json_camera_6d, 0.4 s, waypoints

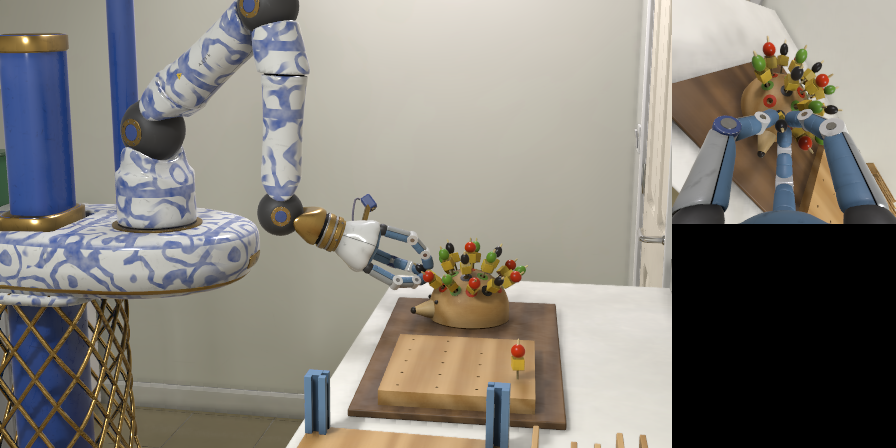R 142 74 1655, 92 37 14, 18 -8 -98, 11, tips 0 -16 146, 9 5 145, -12 7 146. Base. Camera 503, -1 -98 -20
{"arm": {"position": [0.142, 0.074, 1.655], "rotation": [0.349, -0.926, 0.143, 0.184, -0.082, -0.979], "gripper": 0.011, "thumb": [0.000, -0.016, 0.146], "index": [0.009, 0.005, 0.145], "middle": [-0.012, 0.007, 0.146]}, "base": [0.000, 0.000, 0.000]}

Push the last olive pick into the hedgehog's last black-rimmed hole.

{"arm": {"position": [0.142, 0.074, 1.655], "rotation": [0.349, -0.926, 0.143, 0.184, -0.082, -0.979], "gripper": 0.012, "thumb": [0.000, -0.017, 0.146], "index": [0.010, 0.006, 0.145], "middle": [-0.013, 0.008, 0.146]}, "base": [0.000, 0.000, 0.000]}
